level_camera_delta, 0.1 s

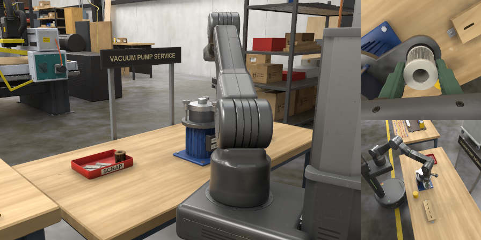R 200 302 1463, 0 100 0, 95 0 31, 43. Base. Camera 514, 0 25 97, 100 0 0

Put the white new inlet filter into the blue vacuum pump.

R500501500499500501517 B500500500
